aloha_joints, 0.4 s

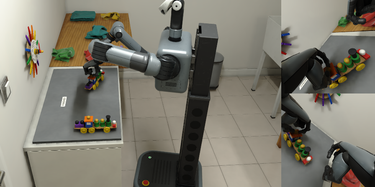R joints 10 23 6 128 28 -99 4, 512 -303 138, 0 -1 -100, 98 18 0, 13, tips 17 26 108, 26 66 109, 6 44 75, -13 40 67. L joints 102 27 -98 86 -113 57 -98, 538 -117 93, 1 0 -100, -98 19 -1, 3, tips 14 -32 106, 25 -58 109, 6 -45 64, -14 -43 57. Torso joints 613. Base. Camera 28 1480 1073, 10 -83 -55, -99 -14 3
[1.777, 0.469, -1.705, 1.506, -1.980, 0.997, -1.703, 0.03, 0.014, -0.032, 0.106, 0.025, -0.058, 0.109, 0.006, -0.045, 0.064, -0.014, -0.043, 0.057, 0.171, 0.402, 0.105, 2.236, 0.486, -1.733, 0.074, 0.13, 0.017, 0.026, 0.108, 0.026, 0.066, 0.109, 0.006, 0.044, 0.075, -0.013, 0.040, 0.067, 0.613, 0.000, 0.000, 0.000]

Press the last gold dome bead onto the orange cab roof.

[1.781, 0.475, -1.703, 1.511, -1.965, 1.005, -1.714, 0.00, 0.023, -0.061, 0.088, 0.023, -0.030, 0.086, 0.006, -0.045, 0.064, -0.013, -0.043, 0.057, 0.175, 0.403, 0.105, 2.235, 0.487, -1.737, 0.075, 0.13, 0.017, 0.026, 0.108, 0.026, 0.066, 0.109, 0.006, 0.044, 0.075, -0.013, 0.040, 0.066, 0.612, 0.000, 0.000, 0.000]
